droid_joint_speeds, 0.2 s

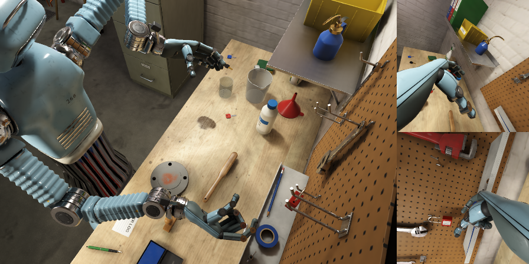R joints 40 12 -18 79 -8 -23 147, 732 -12 1276, 45 82 35, 89 -37 -28, 32, tips 16 50 128, 16 129 128, 7 69 82, -9 63 72, -20 61 63. L joints -65 107 76 144 -137 77 -1, 440 335 1363, 83 -43 -35, -35 -90 28, 108, tips 16 -23 126, 25 -155 127, 7 -155 127, -11 -156 122, -28 -156 103. Torso joints 579. Camera 729 -253 2012, -26 47 -85, 88 48 0

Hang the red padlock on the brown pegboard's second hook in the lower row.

[-0.10, 0.01, 0.00, 0.16, 0.00, -0.06, -0.03, 0.65, 0.000, 0.000, 0.000, 0.000, 0.000, 0.000, 0.000, 0.000, 0.000, 0.000, 0.000, 0.000, 0.000, 0.000, 0.000, 0.00, 0.00, 0.00, 0.00, 0.00, 0.00, 0.00, 0.00, 0.000, 0.000, 0.000, 0.000, 0.000, 0.000, 0.000, 0.000, 0.000, 0.000, 0.000, 0.000, 0.000, 0.000, 0.000, 0.000]
